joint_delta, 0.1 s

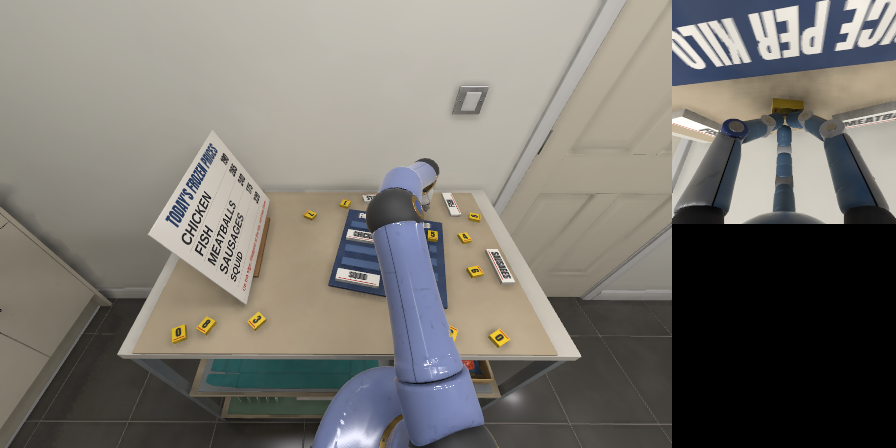R joints -15 61 -45 68 52 37 -77, 763 -120 37, 48 -17 -86, 70 67 26, 5, tips 0 -9 145, 9 6 146, -10 6 146. Torso joints 505. Base. Camera 21 152 682, 70 1 -71, 1 -100 0

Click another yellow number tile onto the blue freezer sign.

R500491504520500495489506t500493503i503499501m499499499 B500500500
